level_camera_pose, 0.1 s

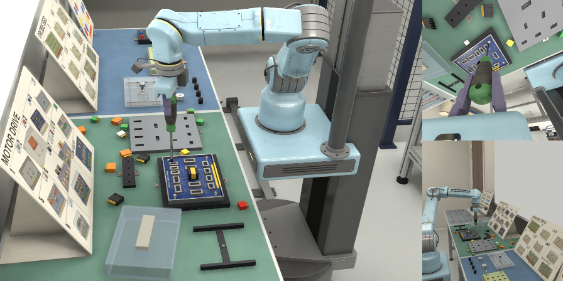R -77 659 1183, 4 100 -2, 20 1 98, 31. Base. Camera 852, 2 54 84, 100 -4 0
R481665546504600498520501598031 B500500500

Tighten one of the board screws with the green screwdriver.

R481665545503600499526501597000
